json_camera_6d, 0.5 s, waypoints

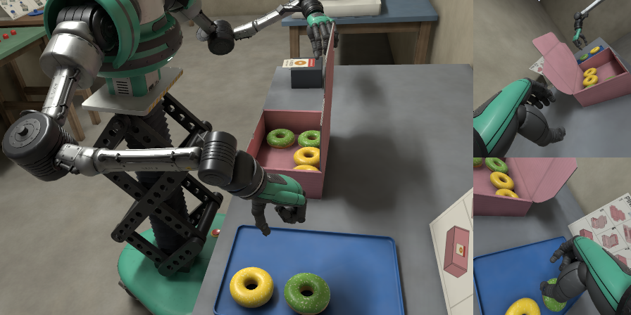R 79 121 739, 10 82 56, 89 -32 32, 25, tips 15 19 124, 15 74 125, 6 44 74, -10 41 66, -21 39 60. L 256 -323 1240, 14 99 7, -3 -7 100, 50, tips 15 -14 124, 21 -79 125, 4 -79 126, -13 -80 122, -28 -82 109. Base. Camera 1442, -10 -82 -56
{"right": {"position": [0.079, 0.121, 0.739], "rotation": [-0.441, -0.463, 0.768, 0.891, -0.325, 0.316], "gripper": 0.025, "thumb": [0.015, 0.019, 0.124], "index": [0.015, 0.074, 0.125], "middle": [0.006, 0.044, 0.074], "ring": [-0.010, 0.041, 0.066], "little": [-0.021, 0.039, 0.060]}, "left": {"position": [0.256, -0.323, 1.240], "rotation": [-0.989, 0.144, -0.018, -0.028, -0.068, 0.997], "gripper": 0.050, "thumb": [0.015, -0.014, 0.124], "index": [0.021, -0.079, 0.125], "middle": [0.004, -0.079, 0.126], "ring": [-0.013, -0.080, 0.122], "little": [-0.028, -0.082, 0.109]}, "base": [0.000, 0.000, 0.000]}

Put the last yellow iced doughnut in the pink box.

{"right": {"position": [0.045, 0.158, 0.712], "rotation": [-0.512, -0.434, 0.741, 0.853, -0.357, 0.381], "gripper": 0.025, "thumb": [0.015, 0.020, 0.124], "index": [0.015, 0.075, 0.125], "middle": [0.006, 0.044, 0.074], "ring": [-0.010, 0.041, 0.066], "little": [-0.021, 0.039, 0.060]}, "left": {"position": [0.255, -0.323, 1.240], "rotation": [-0.989, 0.144, -0.018, -0.028, -0.068, 0.997], "gripper": 0.050, "thumb": [0.015, -0.015, 0.124], "index": [0.021, -0.079, 0.126], "middle": [0.004, -0.079, 0.125], "ring": [-0.013, -0.081, 0.122], "little": [-0.027, -0.081, 0.109]}, "base": [0.000, 0.000, 0.000]}
